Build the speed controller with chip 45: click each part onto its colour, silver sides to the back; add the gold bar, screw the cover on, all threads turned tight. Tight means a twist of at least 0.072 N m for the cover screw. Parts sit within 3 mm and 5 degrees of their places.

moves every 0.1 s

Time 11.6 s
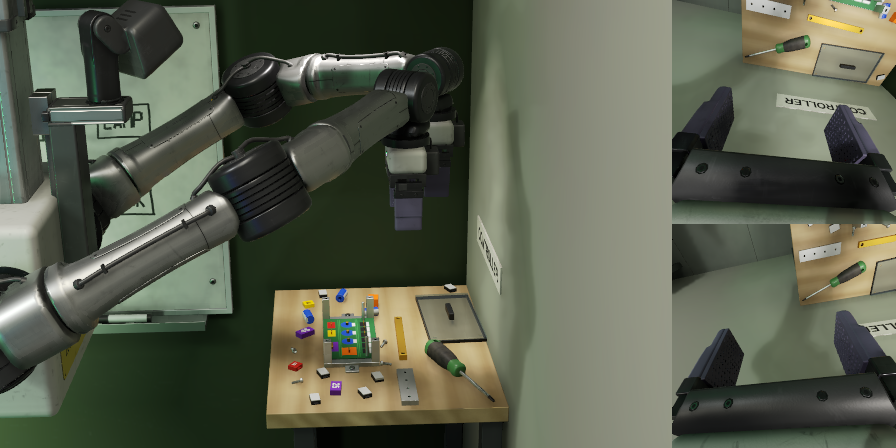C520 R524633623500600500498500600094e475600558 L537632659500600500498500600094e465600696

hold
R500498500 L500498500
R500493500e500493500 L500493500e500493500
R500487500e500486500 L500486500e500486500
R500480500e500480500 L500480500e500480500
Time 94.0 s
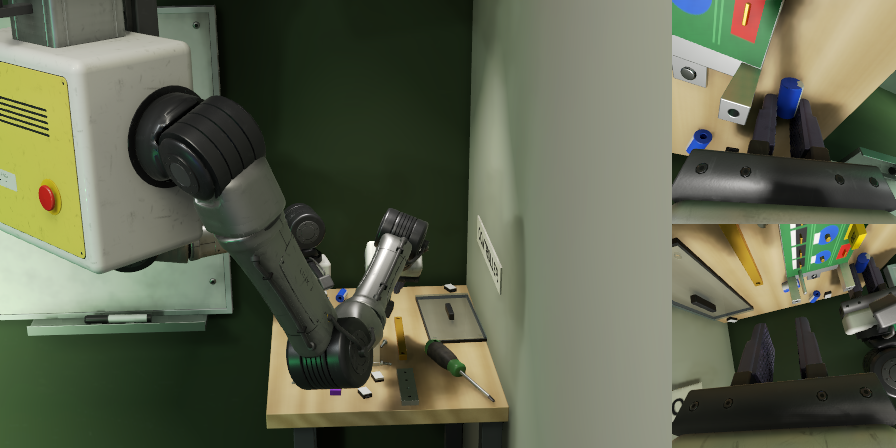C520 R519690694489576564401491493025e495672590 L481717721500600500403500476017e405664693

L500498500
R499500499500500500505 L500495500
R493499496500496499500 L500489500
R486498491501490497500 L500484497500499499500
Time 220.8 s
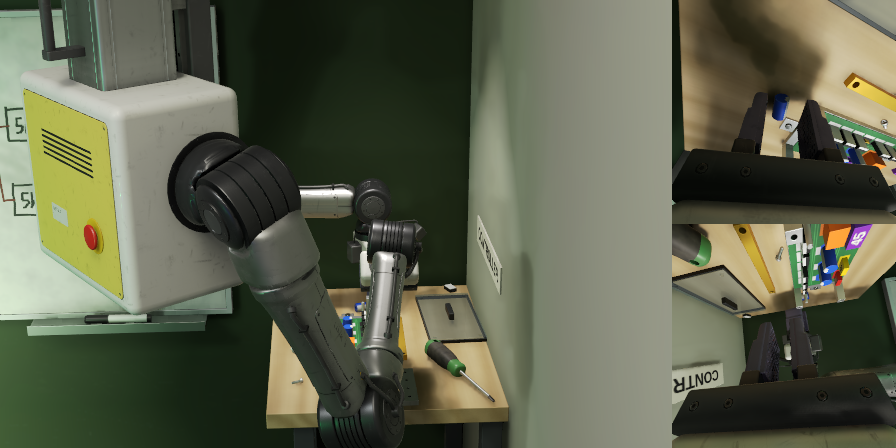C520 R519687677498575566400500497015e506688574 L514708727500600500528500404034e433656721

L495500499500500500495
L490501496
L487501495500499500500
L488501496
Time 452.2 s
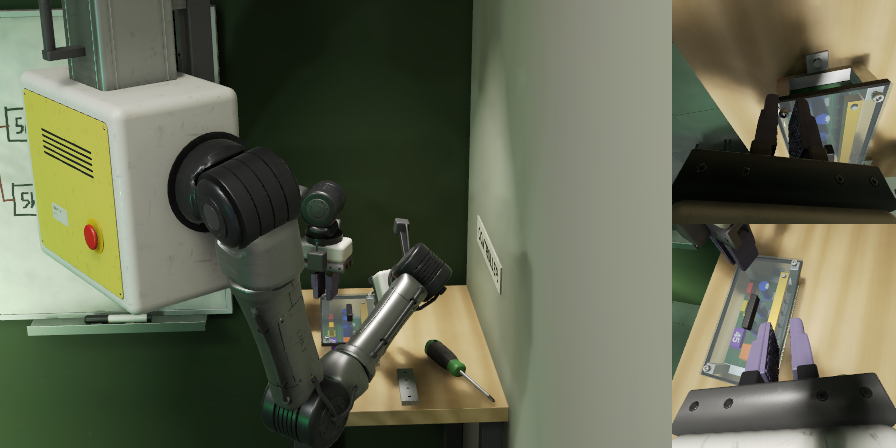C520 R518692684470557577593499536016e486691585 L491704714500600500597500474015e411656727

L500501499500443500500
L500500500500443500500
L500500501500442500500
L500500500500442500500
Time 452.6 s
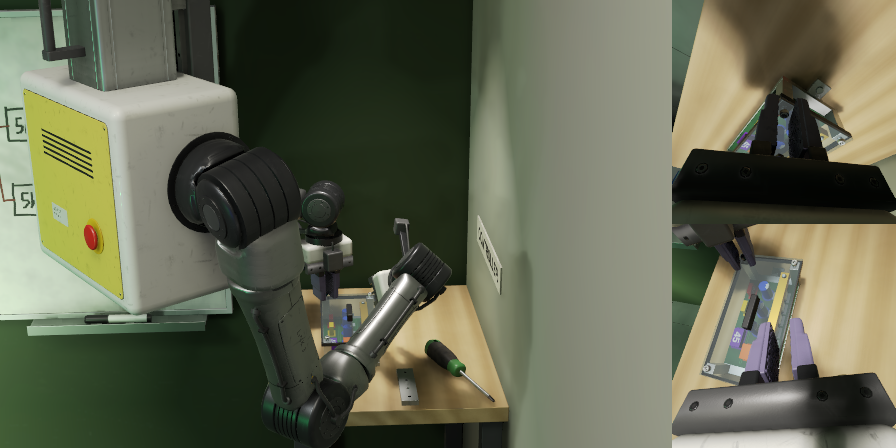C520 R518692684470557577593499536016e486691586 L491704714501600500585500553015e410663722

L500500499500442501500
L500500499500443500500
L500500500500443500500
L500500500500443500500
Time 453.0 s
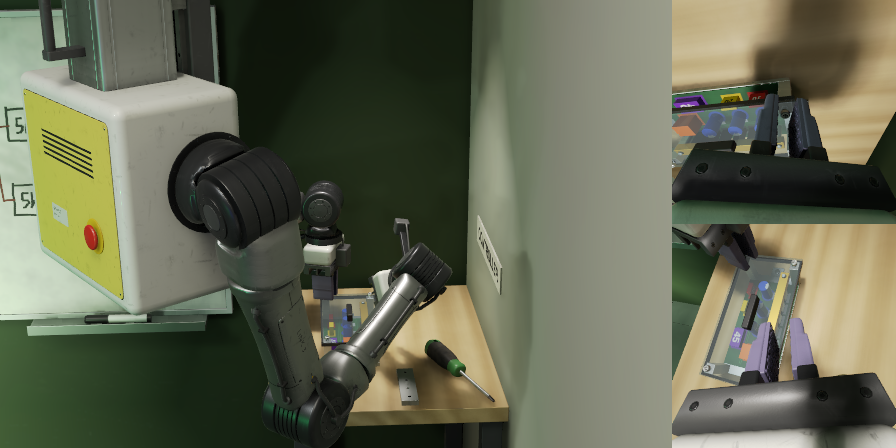C520 R518692684470557577593499536016e486691586 L491704714501600500519500598015e410670716

L500500500500442500500
L500500500500442500500e504512484
L500501500500442500500e502505493
L500500501500443501500e502501498
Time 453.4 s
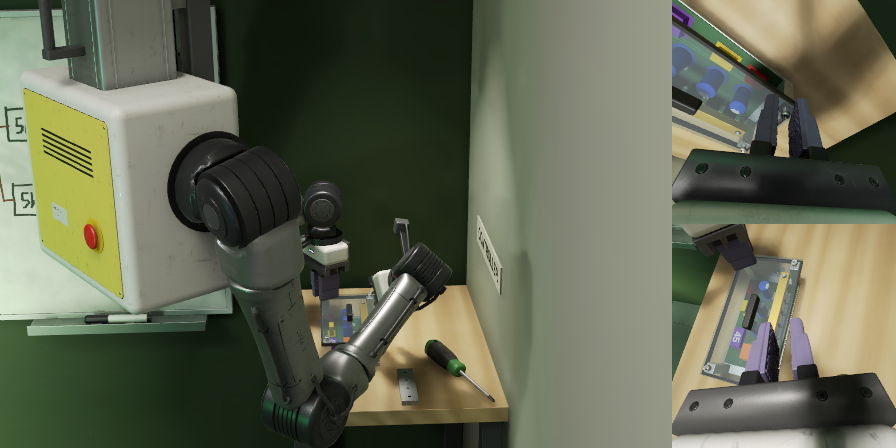C520 R518692684470557577593499536016e486691585 L491704713501600500440500580015e411675709

L500500501500443500500e501502498
L500500500500458500485e500501499
L500500499500485500500
L500499500500515500500
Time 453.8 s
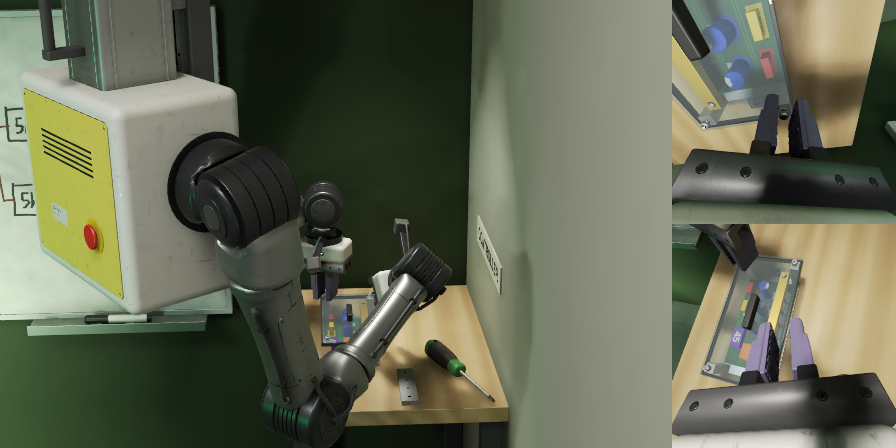C520 R518692684470557577593499536016e486691585 L491704713500600500407500536015e411675709

L501500501500539500500
L500500501500552500500
L501500500500556500500
R501500500 L501500500500557500500
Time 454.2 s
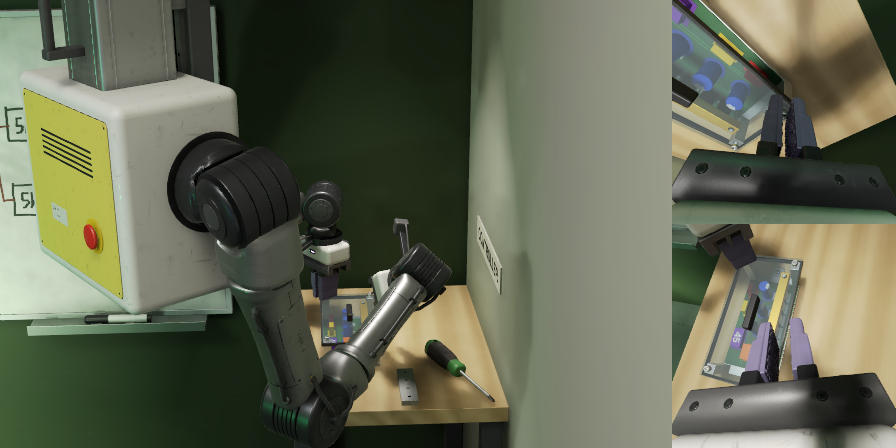C520 R518692684470557577593499536016e486691585 L491704714500600500447500585008e410669716

L501500500500557500500
L501500500500556500500
L501500500500556500500
L501500499500556500500
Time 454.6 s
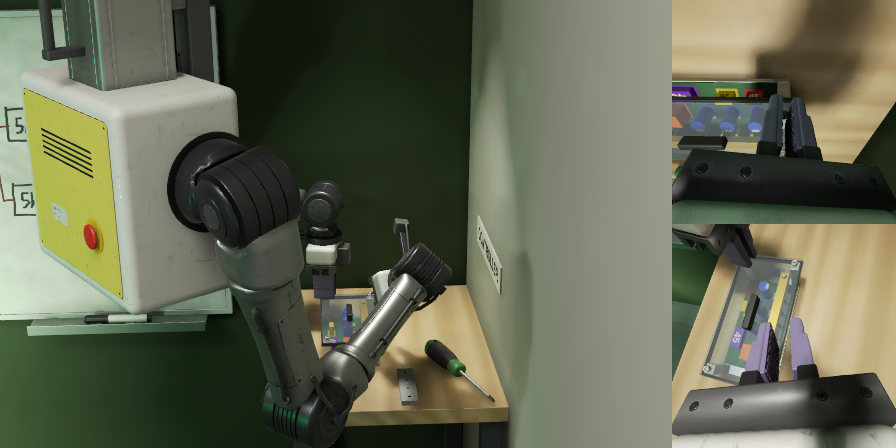C520 R518692684470556577593499536016e486691585 L491704714500600500524500597008e410662723

L501500499500556500500
L501500499500556500500
L501500499500557500500
L501500499499557500500
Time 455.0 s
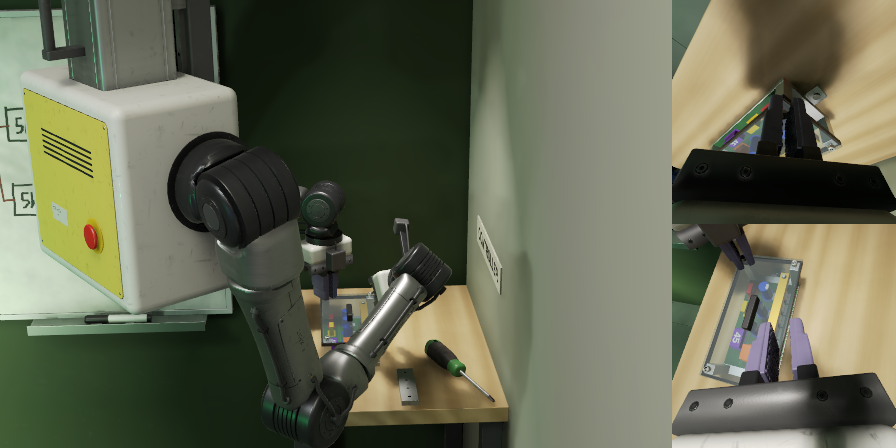C520 R518692684470556577593499536016e486691585 L491704714500600501587500549008e411656727

L501500498499556500500
L501500498500556500500
L500500498500556500500
L500500498500556500500
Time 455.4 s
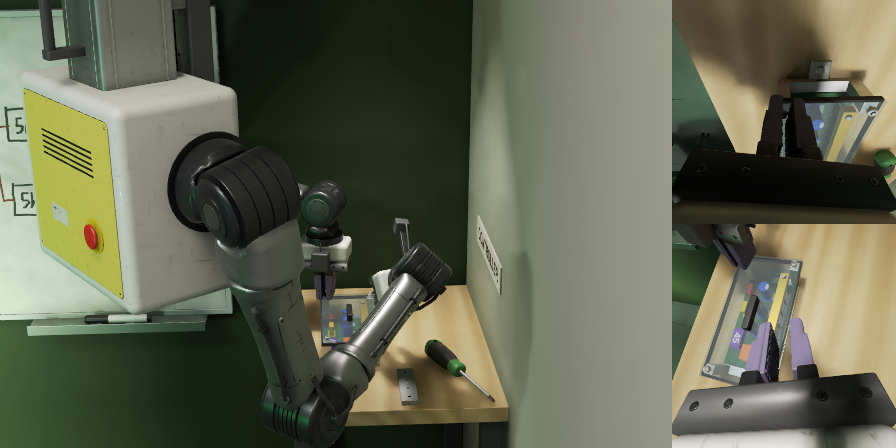C520 R518692684470556577593499536016e486691585 L491704714500600501596500472008e412650731

L500500498499556500500
L500500498499556500500
L500500498500556500500
L500500499500544500500
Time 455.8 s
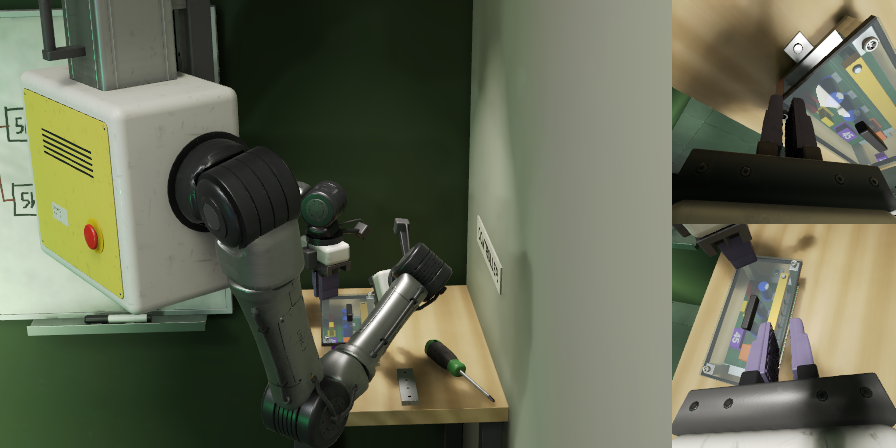C520 R518692684470556577593499536016e486691585 L492704714500600500547500412008e413645733

L499500499500523500500
hold
hold
hold
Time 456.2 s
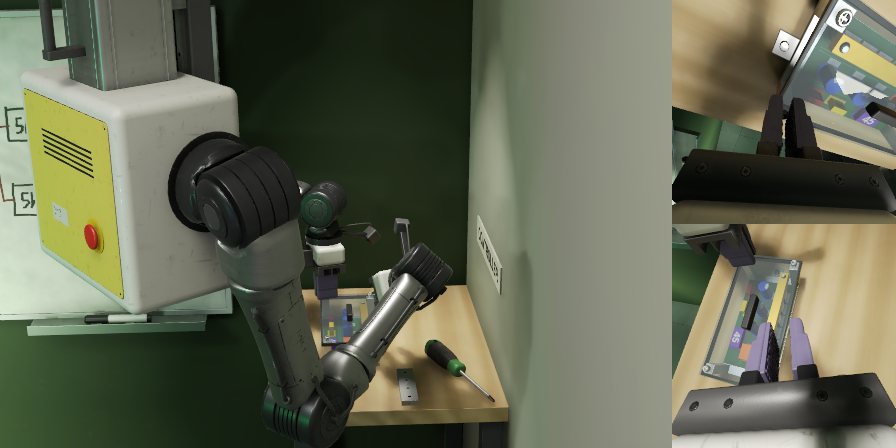C520 R518692684470557577593499536016e486691585 L492704714501600500528500404008e413644734

L499500499500494501510
L499500499500485500507
L499500499499468500500
L499500499499453500500
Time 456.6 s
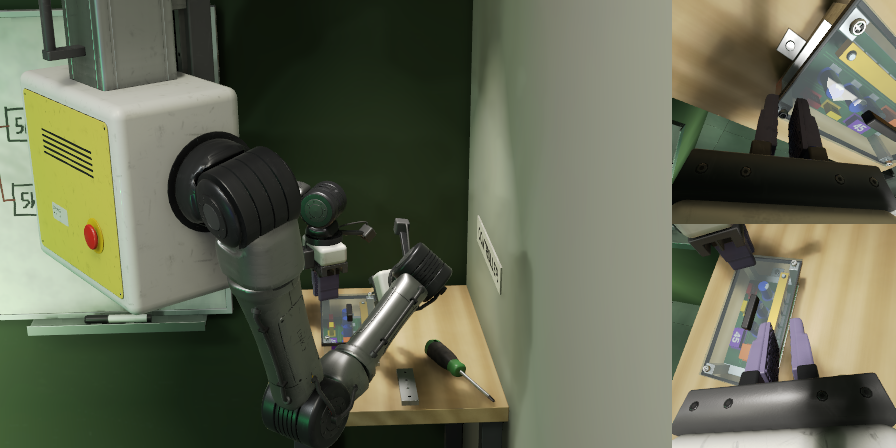C520 R518692684470557577593499536016e486691585 L491704714501600500548500412018e413645733

L500500500500446500500
L501500501501444500500
L500500500500444500500
L500500500500443500500
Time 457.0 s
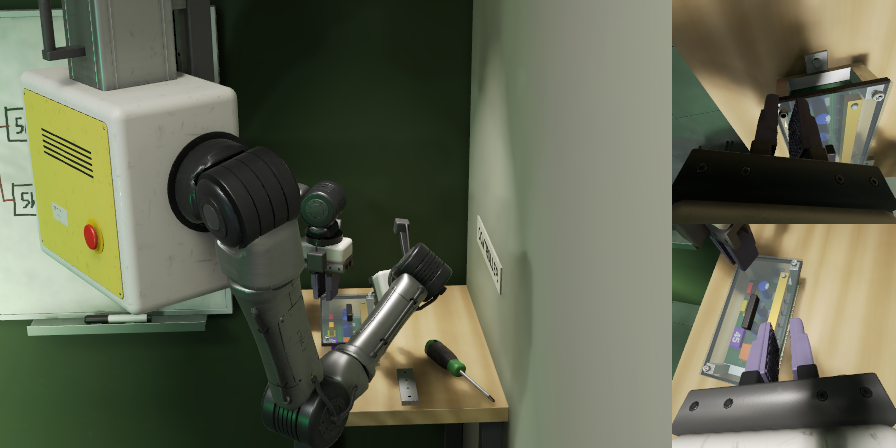C520 R518692684470557577593499536016e486691585 L491704714500600500596500472015e412650731

L500500500500444500500
L500500500500444500500
L500500500500444500500
L500500500500444500500
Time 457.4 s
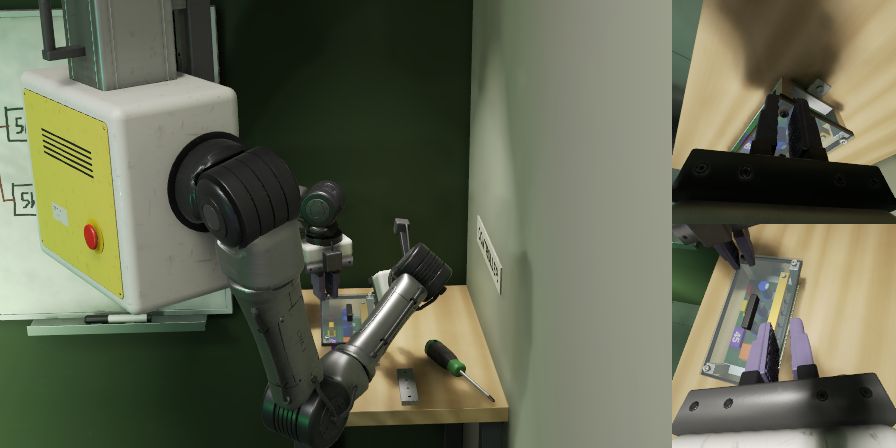C520 R518692684470557577593499536016e486691585 L491704714500600500587500550015e411656727

L500500500500444500500
L500500500500444500500e499512491
L500500500500444500500
L500500500500444500500
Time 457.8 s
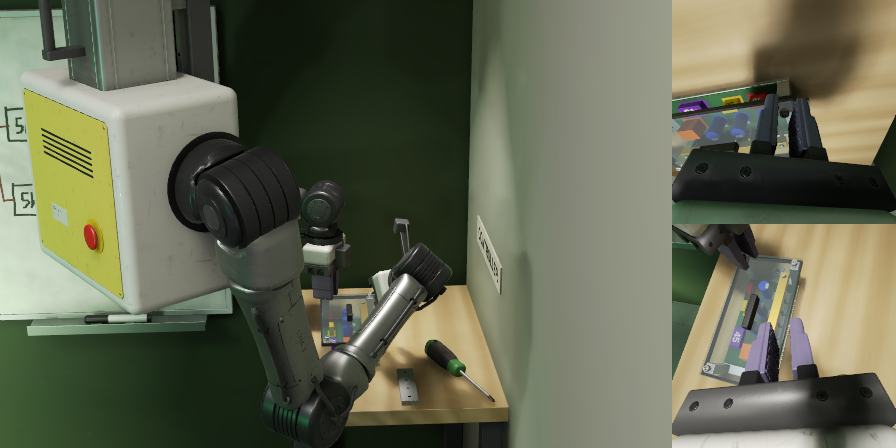C520 R518692684470557577593499536016e486691585 L491704714500600500525500597015e410661723

L500501499500444500500
L500501499500444500500
L500500500500444500500
L500500500500444500500
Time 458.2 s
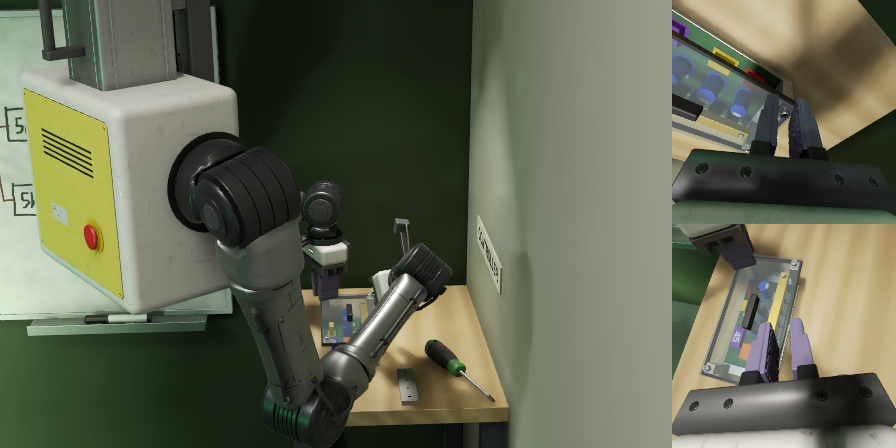C520 R518692684470557577593499536016e486691585 L491704714500600500447500585015e410668717

L500500500500444500500
L500500500500449500485
hold
L500500500500500500500
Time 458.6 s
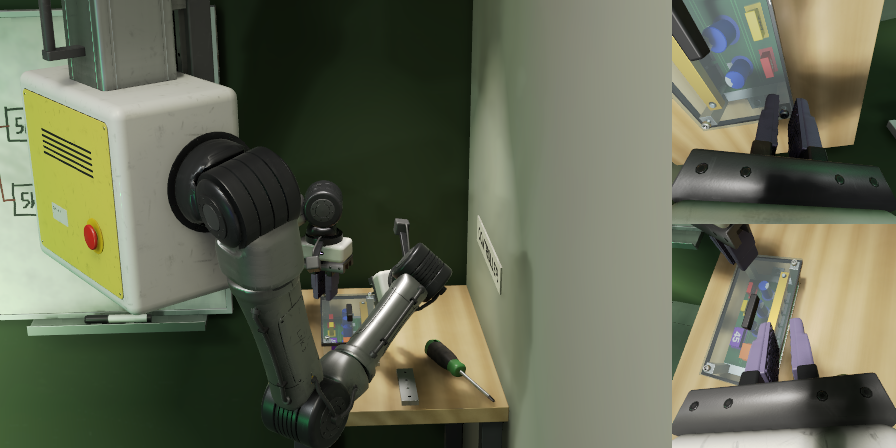C520 R518692684470557577593499536016e486691585 L491704713500600500406500535010e411675710

L500500501500528500500
L501500500500547500500
L501500500501555500500
L501500500500557499500
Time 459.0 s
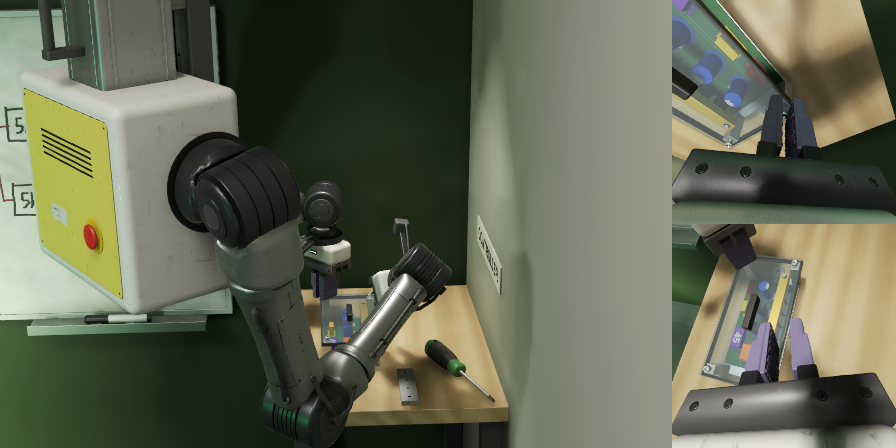C520 R518692684470556577593499536016e486691585 L491704714500600500439500579008e410670715

L501500500500557500500
L501500500500557500500
L501500500500556500500
L501500499500556500500
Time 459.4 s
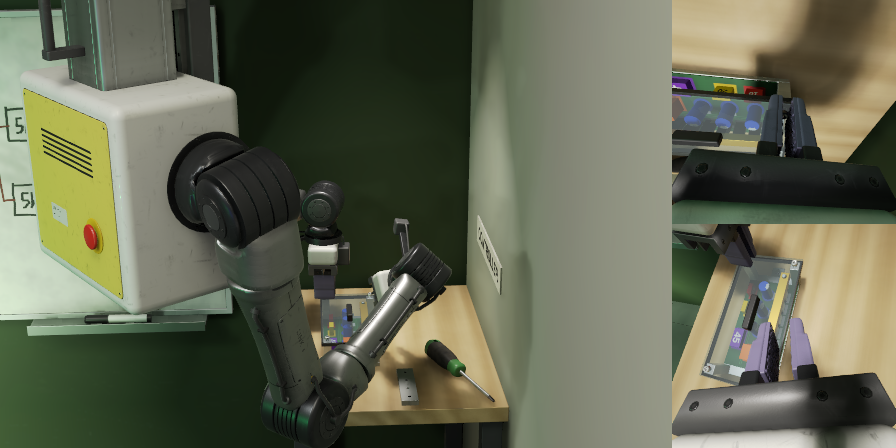C520 R518692684470556577593499536016e486691585 L491704714500600500515500599008e410662722

L501500499500556500500
L501500499500556500500
L501500499500556500500
L501500499500556500500
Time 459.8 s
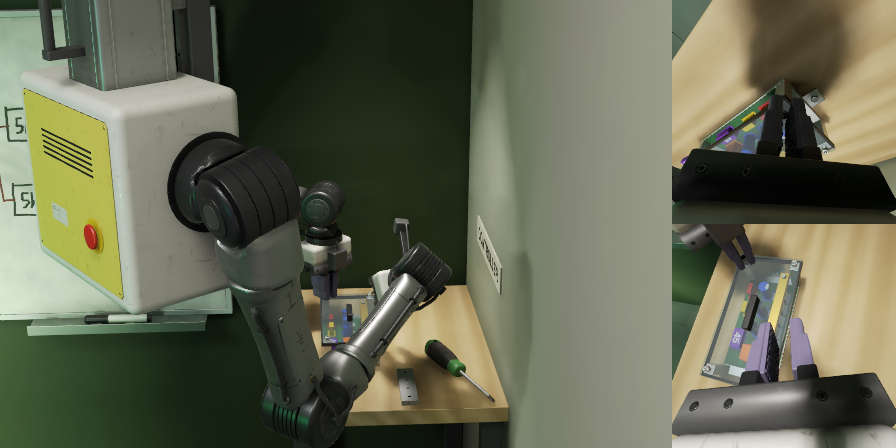C520 R518692684470556577593499536016e486691585 L491704714500600501581500558008e411656727

L501500498499556500500
L501500498499556500500
L501500498500556500500
L500500498500556500500
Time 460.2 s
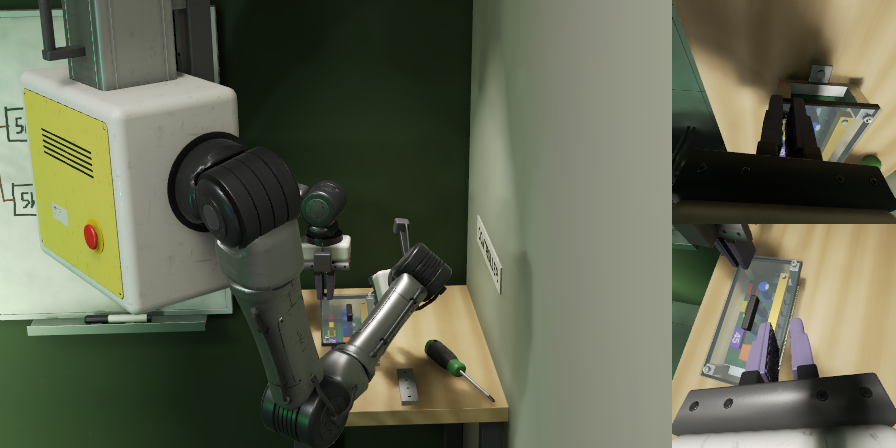C520 R518692684470556577593499536016e486691585 L491704714500600501598500482008e412651731

L500500498500557500500
L500500498499557500500
L500500498500556500500
L500500498500552500500
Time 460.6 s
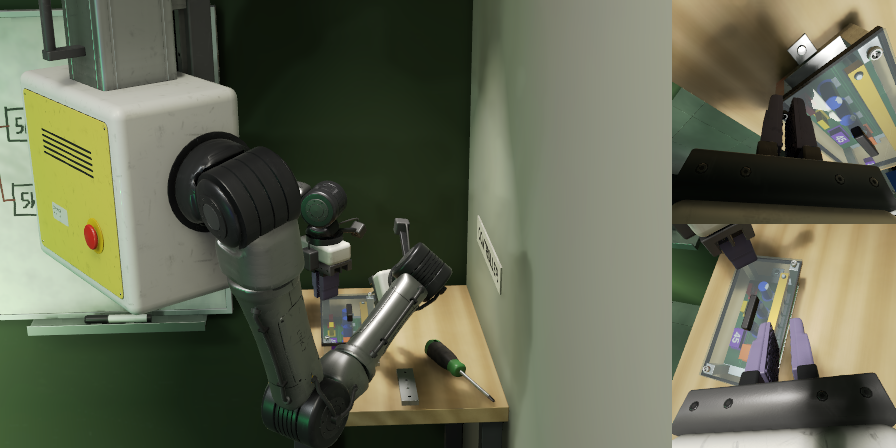C520 R518692684470556577593499536016e486691585 L492704714501600501555500417008e413646733

L499500499500534500500
hold
hold
hold
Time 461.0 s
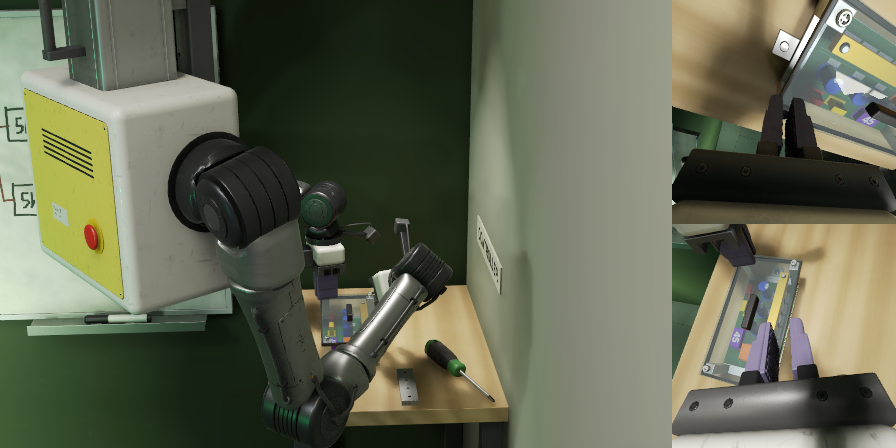C520 R518692684470557577593499536016e486691585 L492704714501600500528500404008e413644734

L499500499500494501510
L499500499500485501507
L499500499500469500500
L499500499499453500500
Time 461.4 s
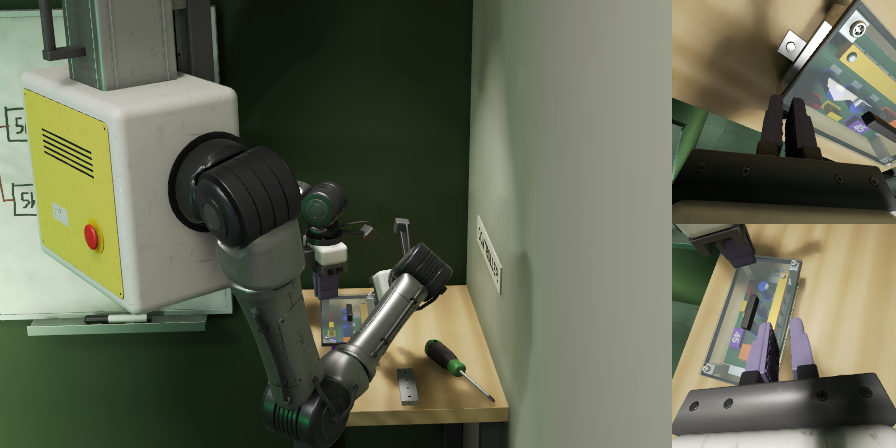C520 R518692684470557577593499536016e486691585 L492704714500600501547500412008e413645733

L499500499499445500500
L499500499500443500500
L500500498500442500500
L500500499500442500500
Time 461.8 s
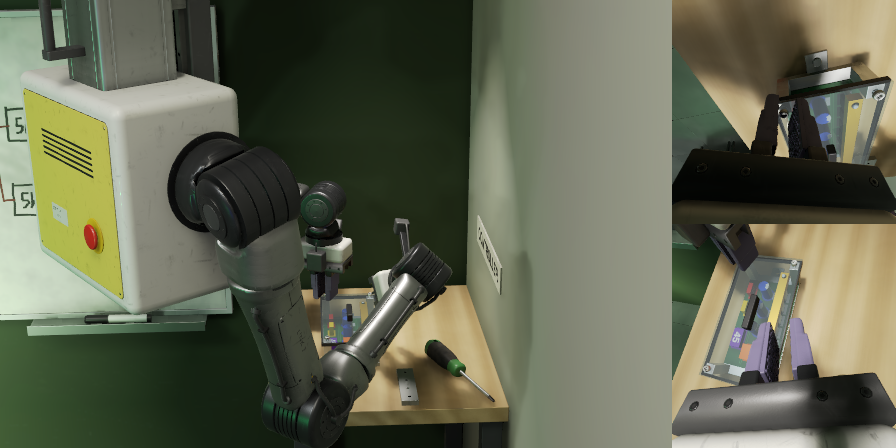C520 R518692684470557577593499536016e486691585 L491704714500600500596500471015e412650731

L500500500500443500500
L500500501500444500500
L500500500500444500500
L500500500500444500500
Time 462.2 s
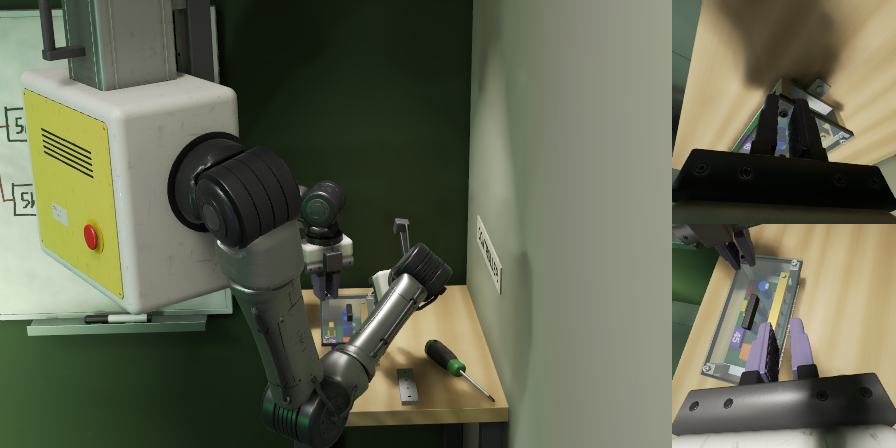C520 R518692684470557577593499536016e486691585 L491704714500600500587500549015e411656727

L500500500500443500500e499511492
L500500500500443500500
L500500500500444500500
L500500499500444500500
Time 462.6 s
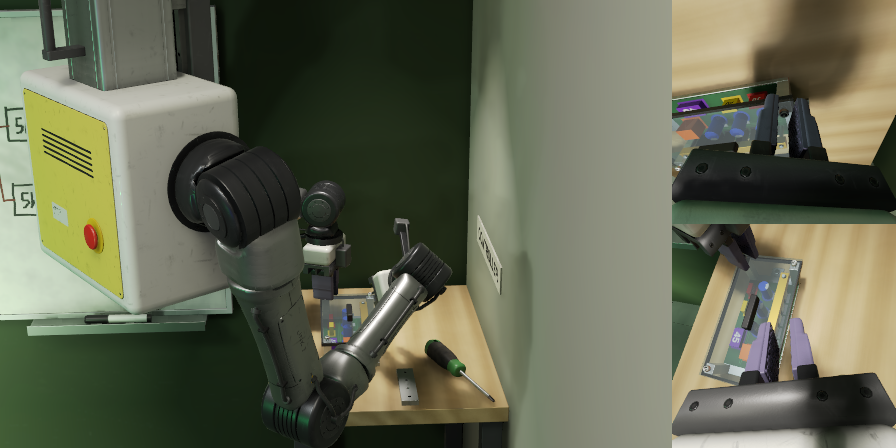C520 R518692684470557577593499536016e486691585 L491704714500600500524500597015e410661723

L500500500500444500500
L500500500500444500500
L500500500500444500500
L500500500500444500500
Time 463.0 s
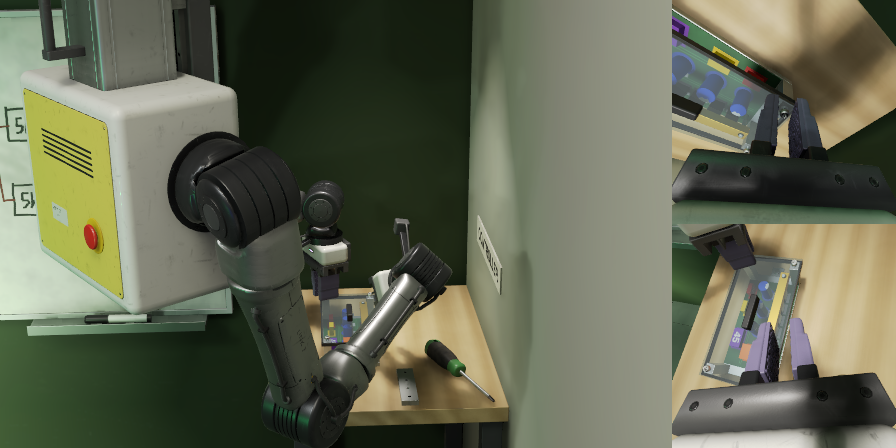C520 R518692684470557577593499536016e486691585 L491704714500600500447500585015e410668717

L500500500500444500500
L500501500500449500485
hold
L500500500501501500500
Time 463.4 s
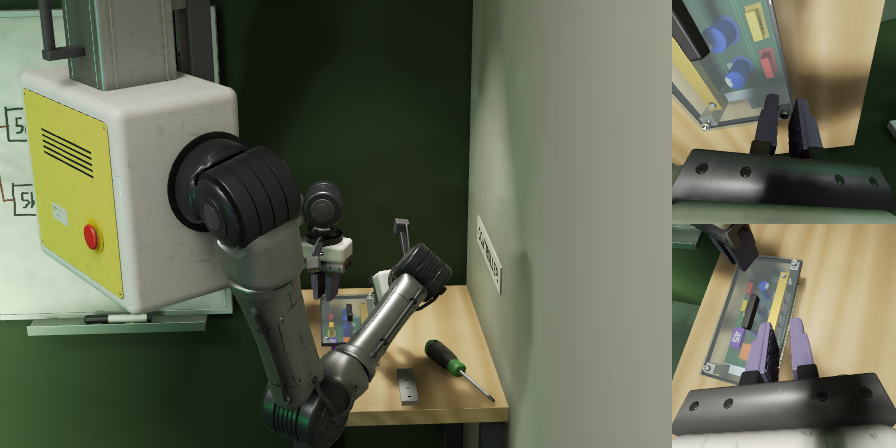C520 R518692684470557577593499536016e486691585 L491704714500600500406500535015e411674710

L500500500501529500500
L500500501500546500500
L501500500500554500500
L501500500500556500500
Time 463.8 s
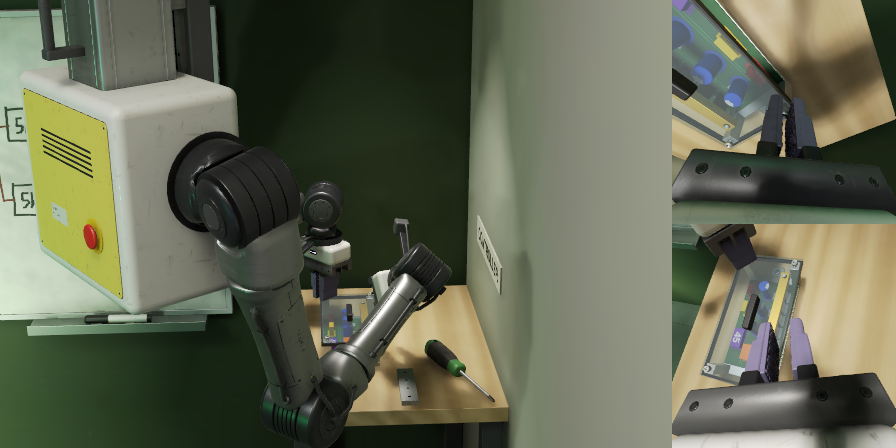C520 R518692684470557577593499536016e486691585 L491704714500600500439500579008e410669716

L501500500500557500500
L501500500500557500500
L501500500500556500500
L501499499500556500500
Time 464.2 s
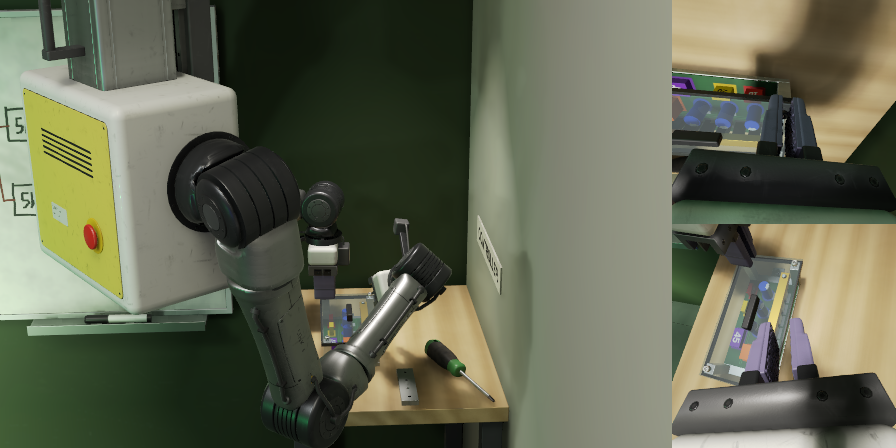C520 R518692684470556577593499536016e486691585 L491704714500600500515500599008e410662723

L501499499500556500500
L501499499500556500500
L501499499500557500500
L501499499500556500500
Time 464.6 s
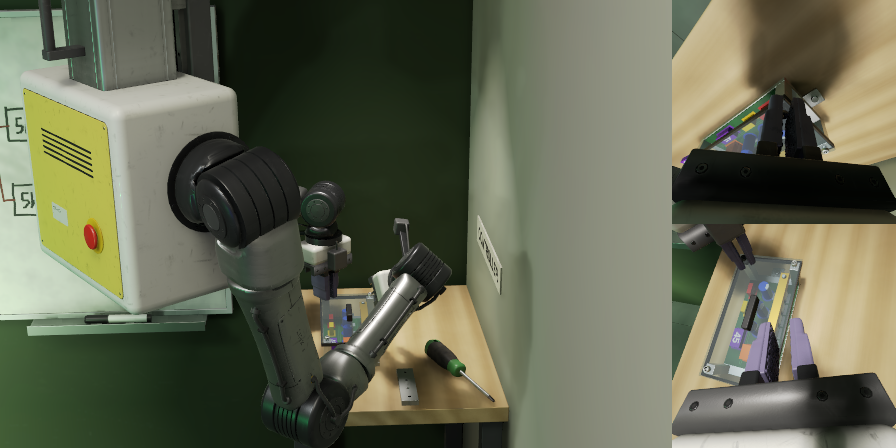C520 R518692684470556577593499536016e486691585 L491704714500600500581500558008e411656727

L501499498500556500500
L501499498500556500500
L501499498500557500500
L500499498500557500500
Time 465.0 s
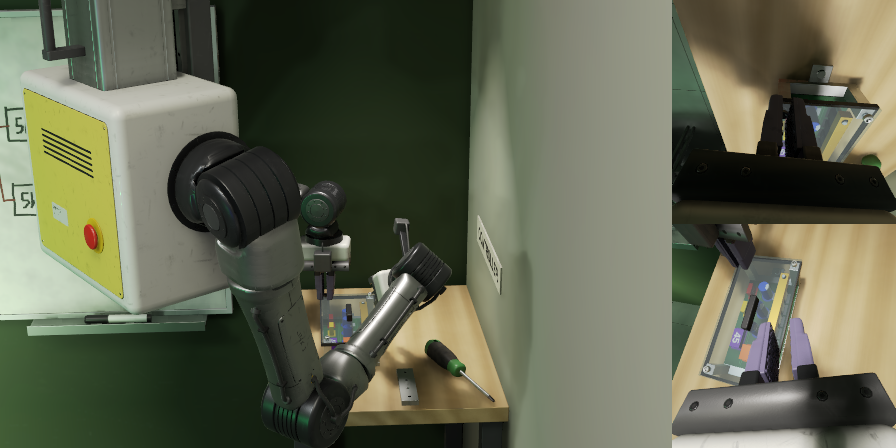C520 R518692684470556577593499536016e486691585 L491704714500600500598500482008e412650731

L500499498500556500500
L500499498500556500500
L500499498500556500500
L500499499500553500500
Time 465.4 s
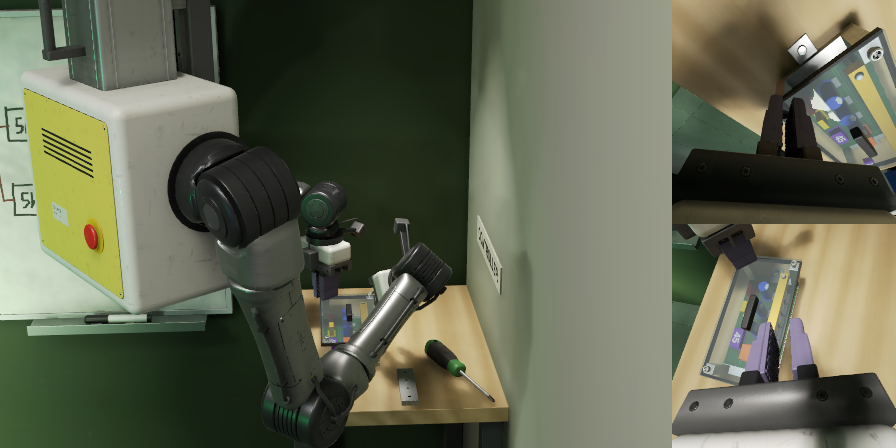C520 R518692684470556577593499536016e486691585 L492704714500600500556500417008e413645733

L500499499500534500500
L499499499500514500500
hold
hold
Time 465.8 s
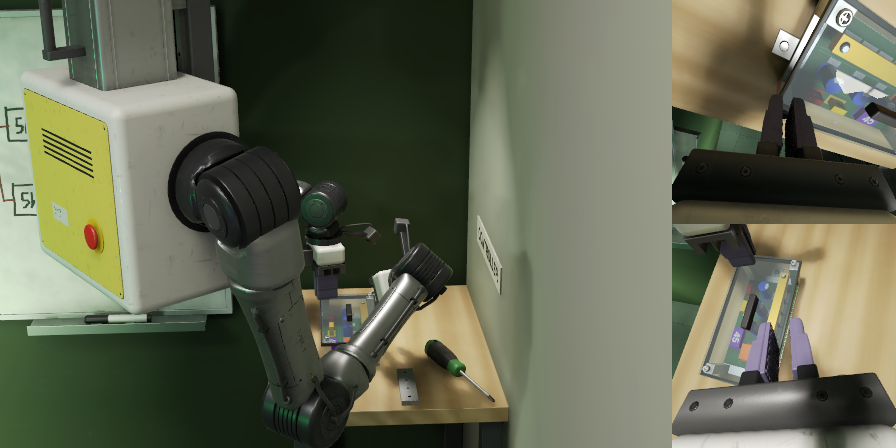C520 R518692684470557577593499536016e486691585 L492704714500600500527500404008e414644734

L499499499500494500510
L499499499500485500507
L499499499500468500500
L500500499500453500500
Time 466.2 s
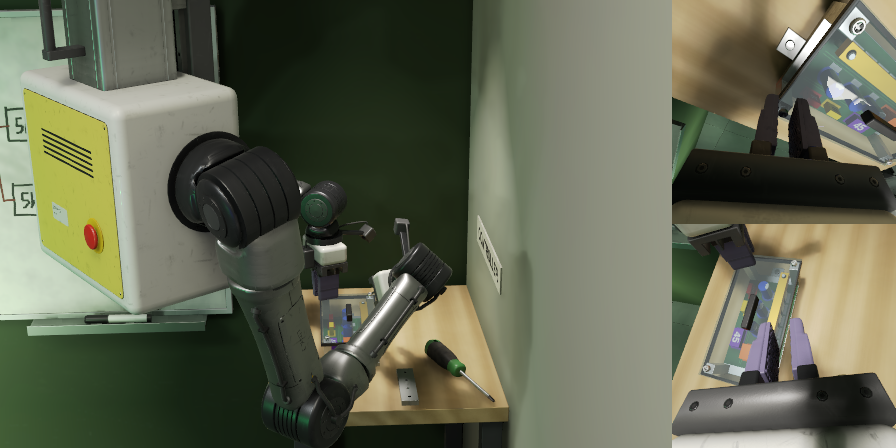C520 R518692684470557577593499536016e486691585 L491704714500600500548500412014e413645734

L500500500500445500500
L500500500500444500500
L500500500500444500500
L500501500500444500500
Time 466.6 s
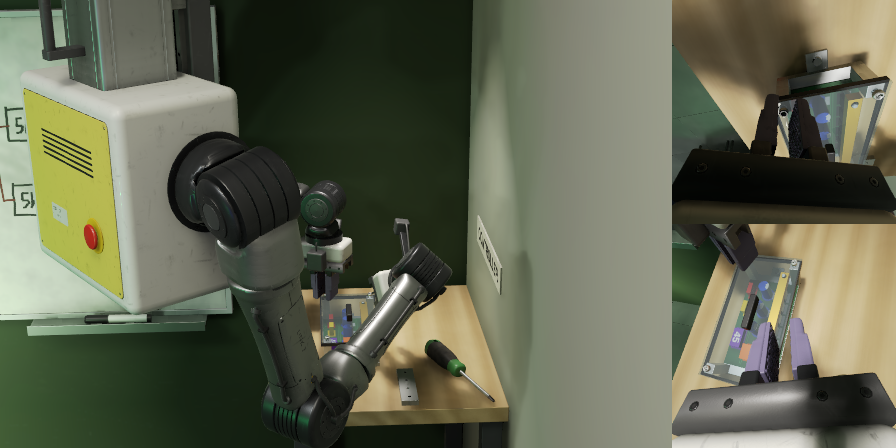C520 R518692684470557577593499536016e486691585 L491704714500600500596500472015e412650731

L500501500500443500500
L500500500500443500500
L500500500500444500500
L500500500500444500500
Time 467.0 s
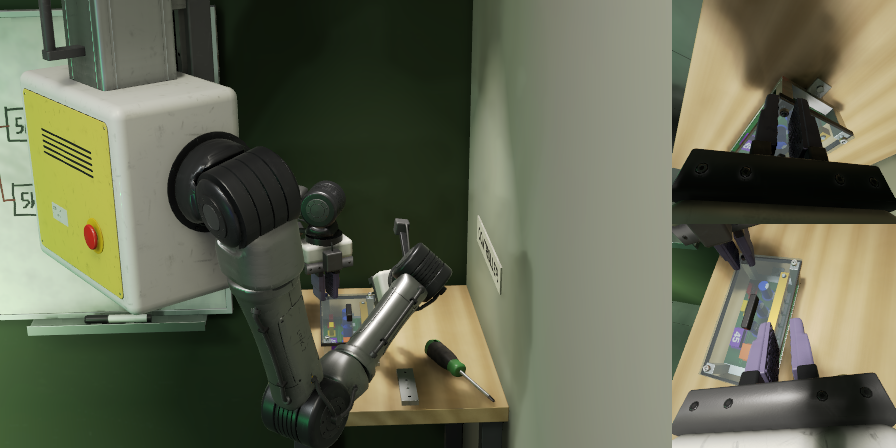C520 R518692684470557577593499536016e486691585 L491704714500600500587500550015e411655728

L500500500500444500500
L500500500500444500500e500511491
L500500500500444500500
L500500500500444500500
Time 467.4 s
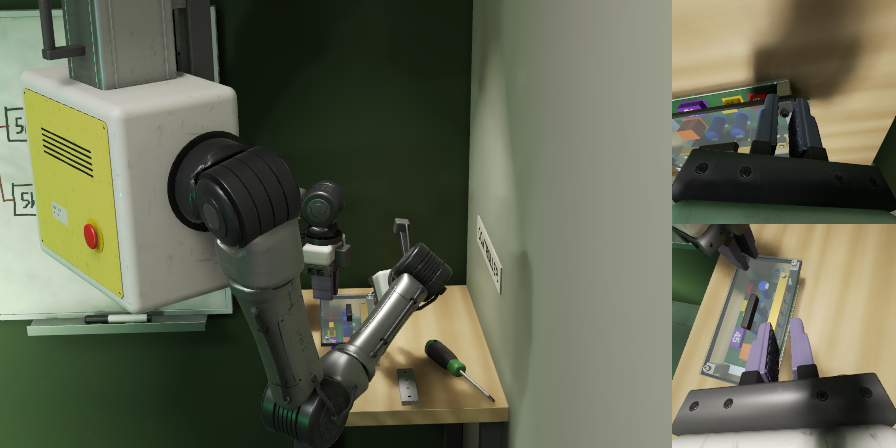C520 R518692684470557577593499536016e486690585 L491704714500600500524500597015e410661724

L500500500500444500500
L500500500500444500500
L501500500500444500500
L500500500500444500500
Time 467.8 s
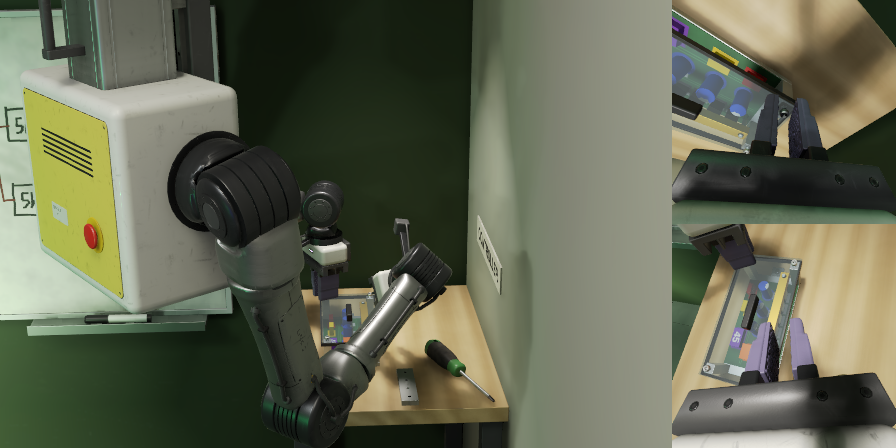C520 R518692684470557577593499536016e486690585 L491704714500600500447500585015e410667717

L500500500500444500500
L500500500500449500485
hold
L500500500500500500500
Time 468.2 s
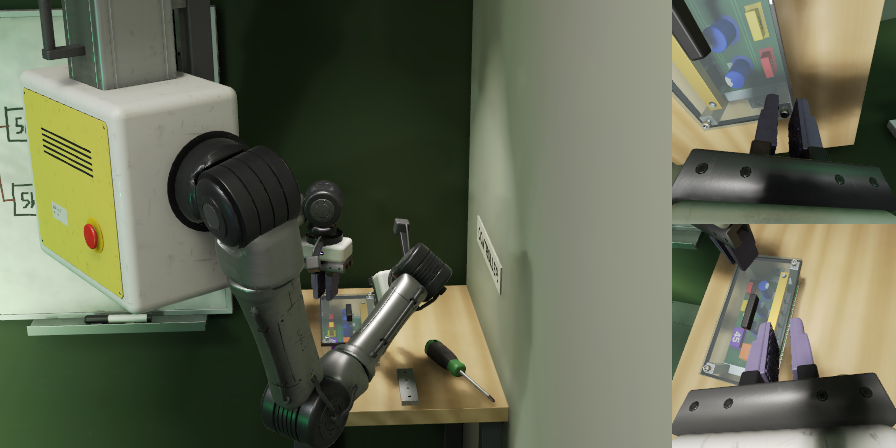C520 R518692684470557577593499536016e486690585 L491704714500600500406500535015e411673711

L500500500500528500500
L500500500500547500500
L501500500500555500500
L501500500500556500500
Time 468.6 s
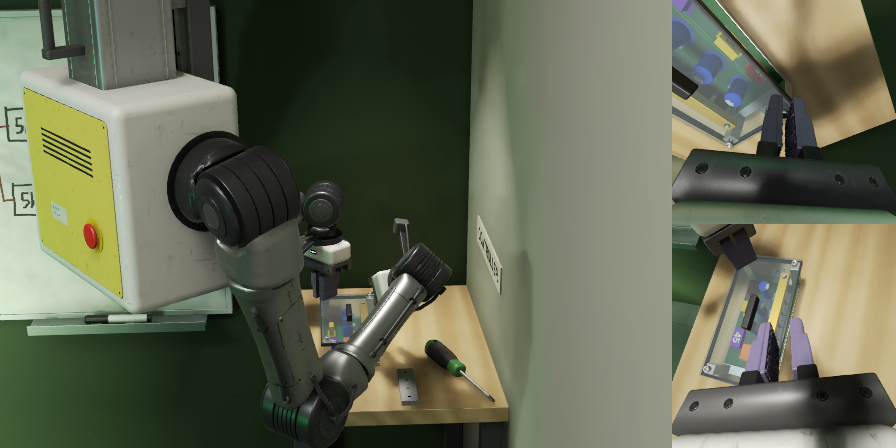C520 R518692684470556577593499536016e486690585 L491704714500600500439500579007e410668716

L501500500500556500500
L501500500500556500500
L501500500500556500500
L501500499500556500500
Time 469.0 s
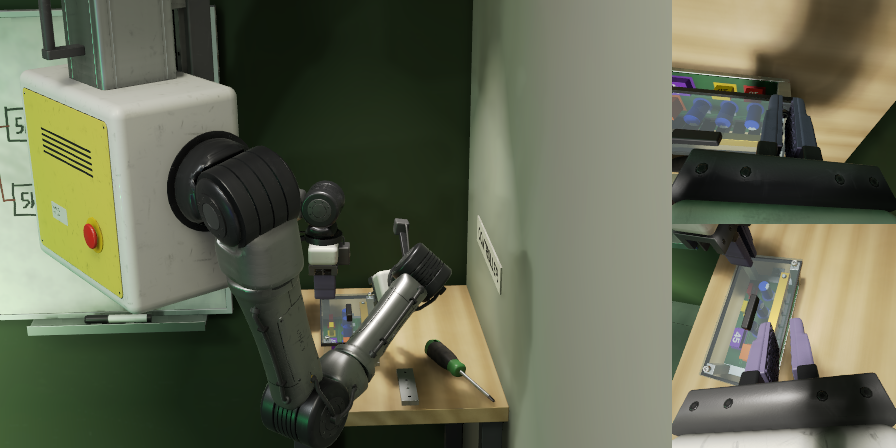C520 R518692684470556577593499536016e486690585 L491704714500600500514500599007e410662723

L501500499500557500500
L501500499500556500500
L501500499500556500500
L501500499500556500500
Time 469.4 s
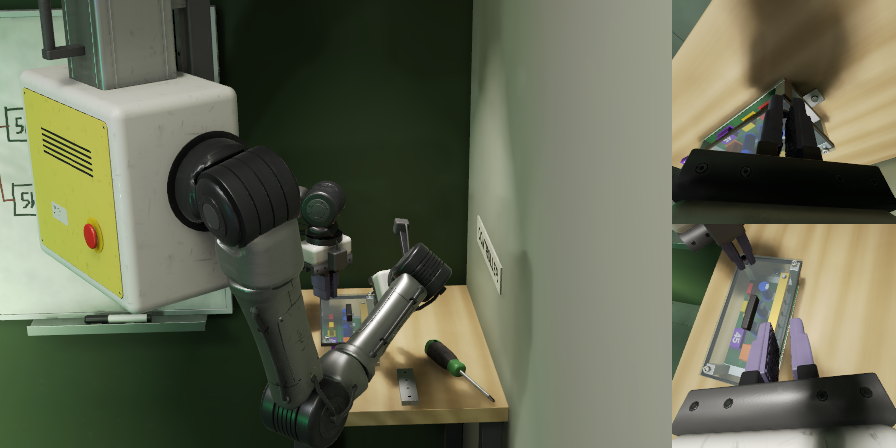C520 R518692684470556577593499536016e486691585 L491704714500600501581500558007e411655727

L501500499500556500500
L501500499499556500500
L500500498499557500500
L500500498500556500500
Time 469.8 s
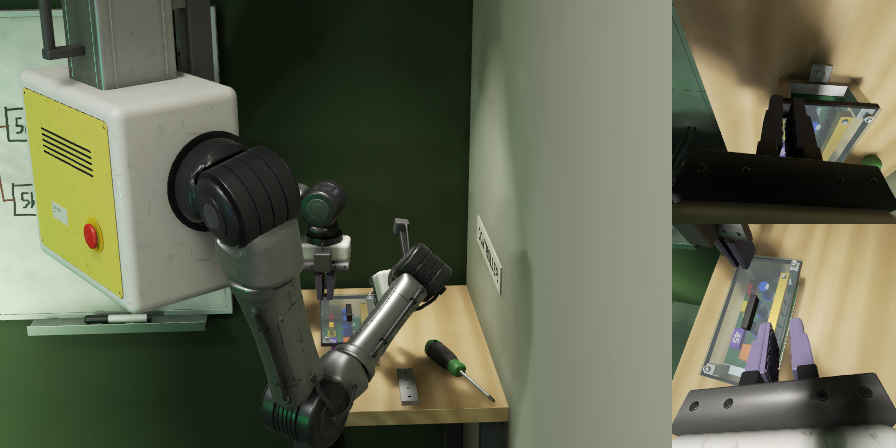C520 R518692684470556577593499536016e486691585 L491704714500600500598500482007e412650731

L500500498500556500500
L500500499500556500500
L500500499500556500500
L500500499500553500500
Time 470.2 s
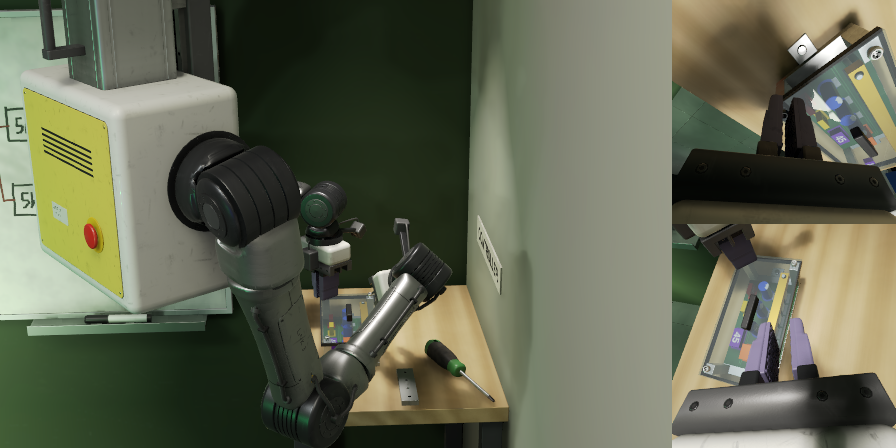C520 R518692684470556577593499536016e486690585 L492704714500600501555500417007e413645733

L500500499500534500500
hold
L500500499500502500500
hold
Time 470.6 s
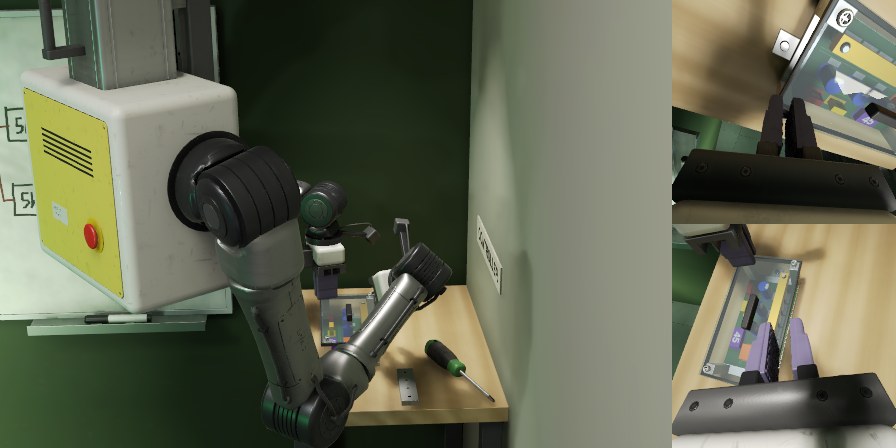C520 R518692684470557577593499536016e486691585 L492704714501600500528500404007e414643734

hold
L499500499500494500510
L499500499500485500507
L500500499500469500500
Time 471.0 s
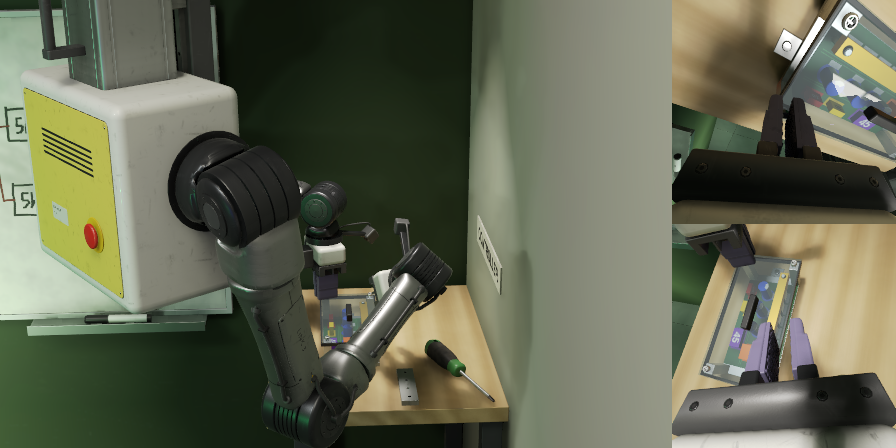C520 R518692684470557577593499536016e486690585 L492704714501600500536500407011e413644734

L500500499500453500500
L500500500500445500500
L500500501500444500500
L500500500500444500500
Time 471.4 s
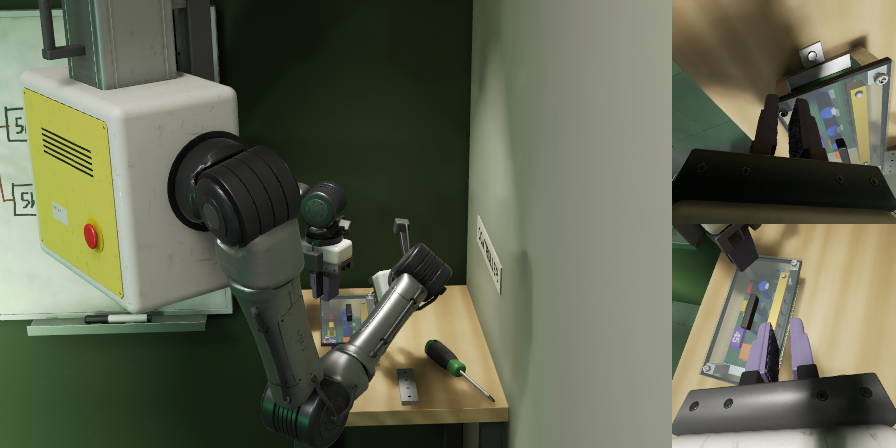C520 R518692684470557577593499536016e486690585 L491704714500600500588500453014e412648732

L500500500500444500500
L500500500500444500500
L500500500500444500500e498510494
L500500500500444500500
